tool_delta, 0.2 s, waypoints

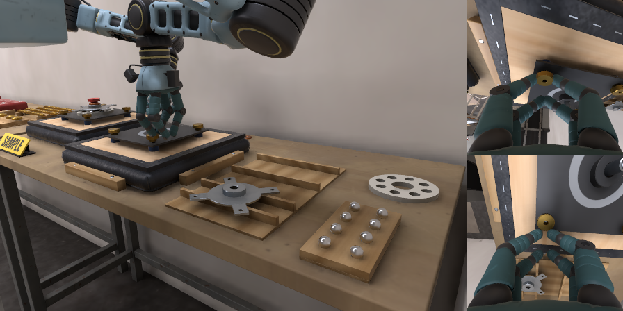R -154 155 692, 1 100 0, 53 0 85, 5, tips 19 -11 131, 19 10 131, -19 11 131, -19 -11 131. L -214 159 900, -18 90 -40, 92 1 -39, 17, tips 18 16 130, 19 -17 131, -19 -5 126, -19 4 126. Base. Camera 255, -1 30 95, 100 3 0

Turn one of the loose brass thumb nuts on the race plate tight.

R502512499500500457500t500500500i500501500m500500500r500500500 L499500498500500500485t500474487i503542470m500527481r500475482 B500500500
